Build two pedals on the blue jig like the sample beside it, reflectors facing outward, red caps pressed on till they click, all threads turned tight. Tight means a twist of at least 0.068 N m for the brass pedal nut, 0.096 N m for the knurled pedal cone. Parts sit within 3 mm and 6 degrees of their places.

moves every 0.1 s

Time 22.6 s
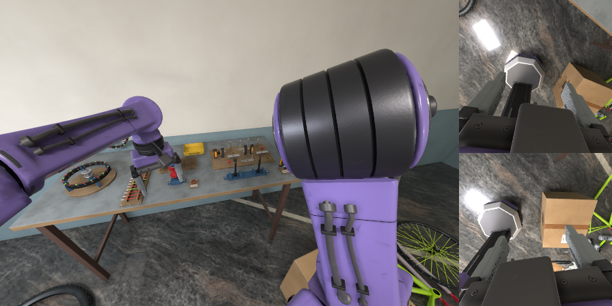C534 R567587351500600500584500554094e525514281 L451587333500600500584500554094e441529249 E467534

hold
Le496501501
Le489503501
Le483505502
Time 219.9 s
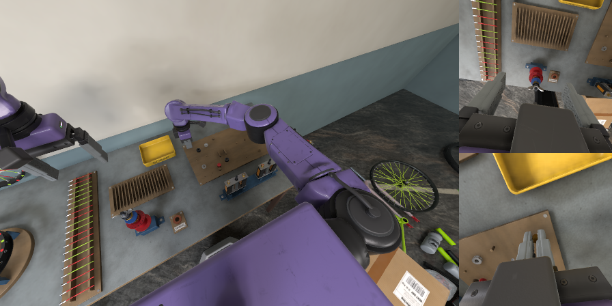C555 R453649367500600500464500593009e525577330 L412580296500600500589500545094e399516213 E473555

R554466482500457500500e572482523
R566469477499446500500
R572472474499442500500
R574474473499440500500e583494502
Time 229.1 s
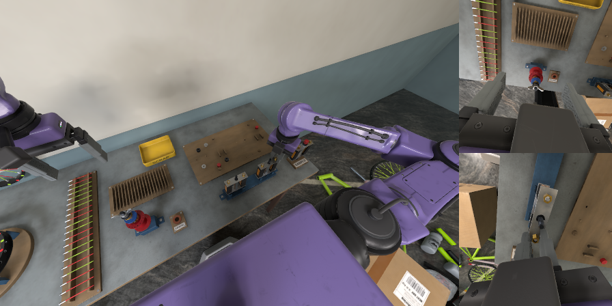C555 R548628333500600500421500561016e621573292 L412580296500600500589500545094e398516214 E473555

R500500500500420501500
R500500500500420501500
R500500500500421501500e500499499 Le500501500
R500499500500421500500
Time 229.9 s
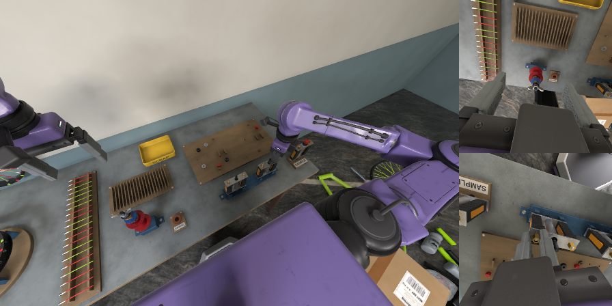C555 R548628333500600499445499417016e621573292 L412579296500600500589500545094e398516213 E473555

hold
hold
hold
R500500500500500500484
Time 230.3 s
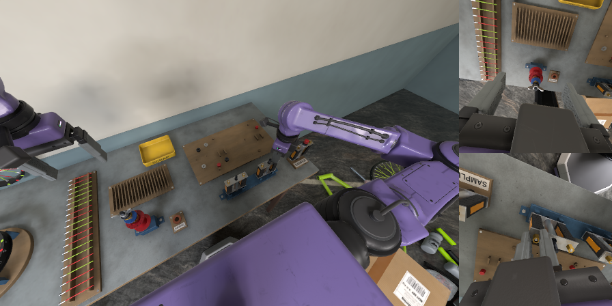C555 R548628333499600499448499414016e621573292 L412579296500600500589500545094e398516213 E473555

hold
hold
hold
R500500500500504500500
R500500500500524499500
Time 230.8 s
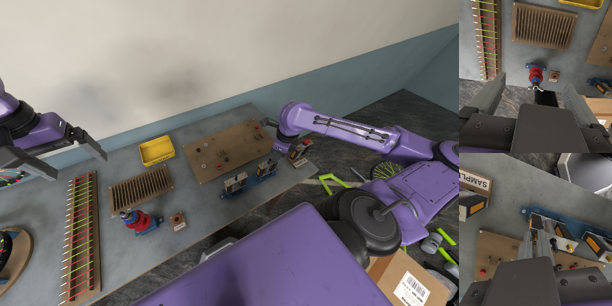C555 R548628333499600499448499415009e621573292 L412579296500600500589500545094e398516213 E473555

R500500500500548499500
R500500500500566499500
R500500500500575500500
R500500499500578500500
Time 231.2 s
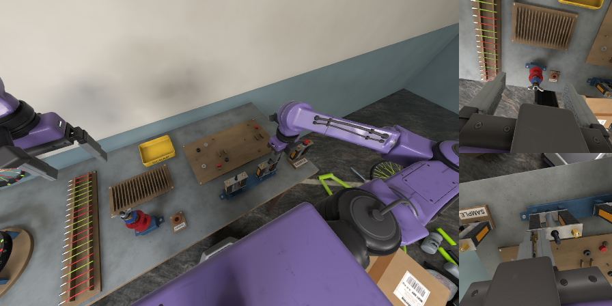C555 R548628333500600500409500459009e621573292 L412579296500600500589500545094e398516213 E473555

R500500499500579500500
R500500499499580499500
R500500500499580499500
R500500500499580500500
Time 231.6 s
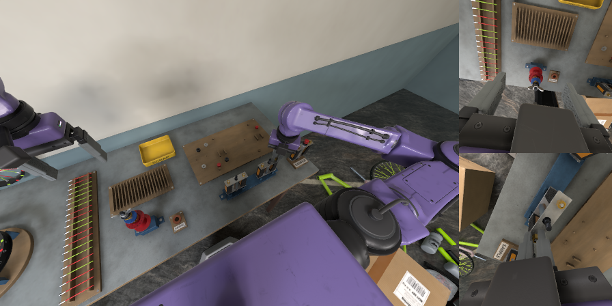C555 R548628333500600500410500544009e621573292 L412579296500600500589500545094e398516213 E473555

R500500500500580500500e500495500 Le501500500
R500500500500580500500
R500500499500580499500
R499500500499580500500
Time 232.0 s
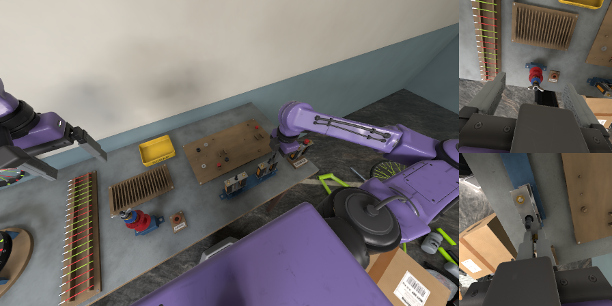C555 R548628333500600500466500594009e621571292 L412579296500600500589500545094e399516214 E473555

R499500500499579500500
R499500500499579500500
R500500500500580500500
R500500500500580500500
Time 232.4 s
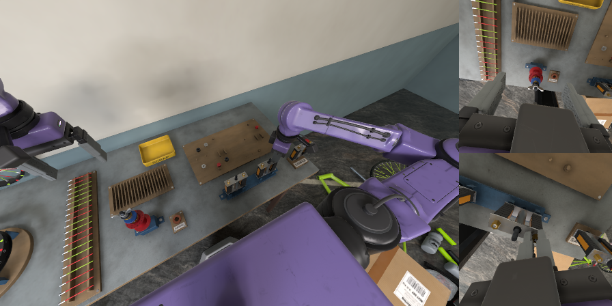C555 R548628333500600500559500580009e621571292 L412579296500600500589500545094e399516213 E473555

R500500500500580500500
R500500500500580500500
R500500500500580500500
R500500500500580500500
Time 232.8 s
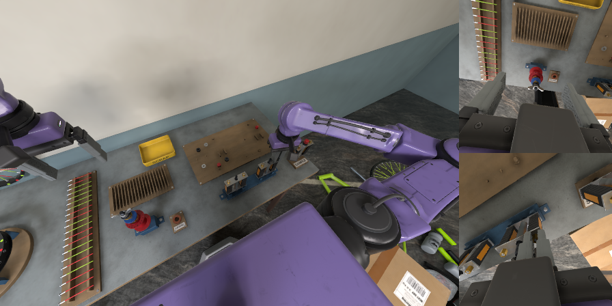C555 R548628333500600500600500506009e621571292 L412579296500600500589500545094e399516213 E473555

R500500500500580500500e499495499
R500500500499580500500
R500500500499575500500
R500500500500555500500
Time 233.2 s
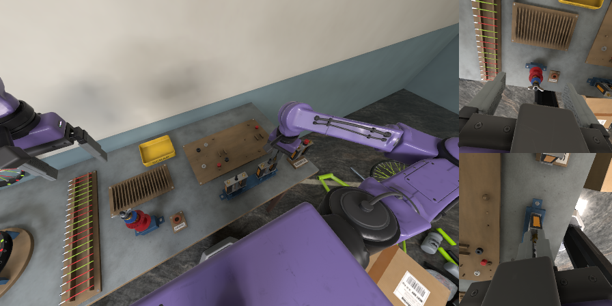C555 R548628333500600500576500435009e621570292 L412579296500600500589500545094e399516214 E473555

R500500500500532500500
hold
hold
hold
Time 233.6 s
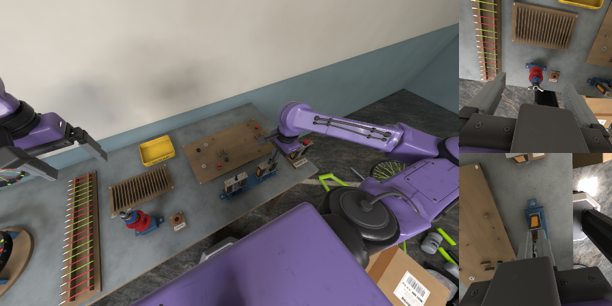C555 R548628333500600500546500411009e621570292 L412580296500600500589500545094e399516214 E473555

hold
R500500500500500500510
R500500500500500500507
hold
